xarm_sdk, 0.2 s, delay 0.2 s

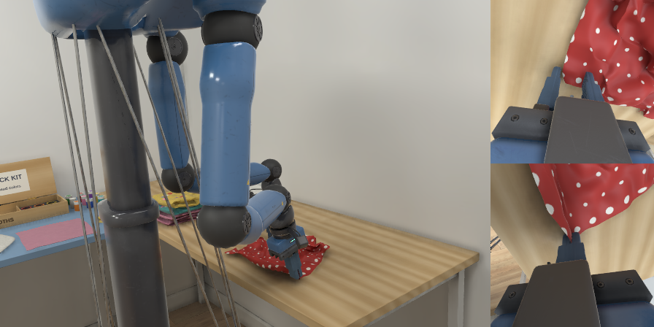R 282 -68 827, 24 4 -97, 96 16 24, 2. L 393 227 816, 2 -3 -100, -92 -38 0, 36. Base. Camera -304 -1041 1368, 42 88 -20, 89 -44 -7
right.set_servo_cartesian([282.0, -68.0, 827.2, 166.1, 0.2, 99.4])
right.set_gripper_position(16)
left.set_servo_cartesian([393.2, 227.1, 816.2, -179.9, -2.1, -67.5])
left.set_gripper_position(325)
base.move(0.0, 0.0, 0.0)

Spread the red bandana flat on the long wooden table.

right.set_gripper_position(17)
left.set_servo_cartesian([393.3, 227.1, 812.1, -179.9, -2.1, -67.5])
left.set_gripper_position(262)
base.move(0.0, 0.1, 0.0)
